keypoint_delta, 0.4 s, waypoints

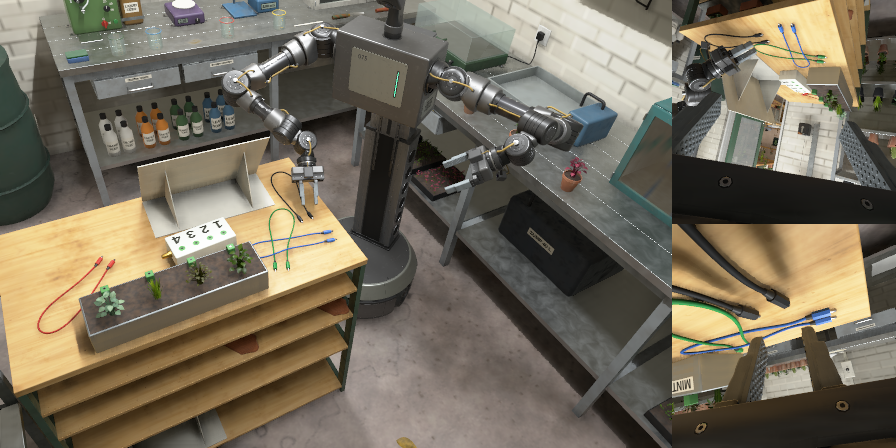R -5 1200 1344, 12 62 -78, 99 -2 15, 33. L 399 937 1193, -81 58 8, -10 0 -100, 110. Base. Camera 1257, 5 69 72, 100 -7 0

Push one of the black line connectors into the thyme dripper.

R503539491501503501501503502 L500500500
